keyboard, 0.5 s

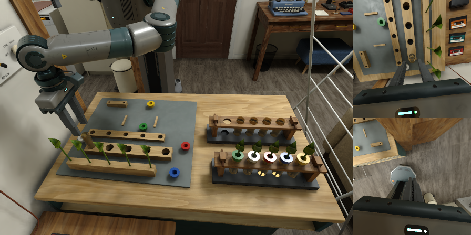R -533 226 945, 0 100 0, -90 0 43, 2. L -346 462 434, 0 100 0, -9 0 -100, 41. Base. Camera 1485, -4 71 70, 100 5 0

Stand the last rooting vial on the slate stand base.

R> z4 L> d1 f26
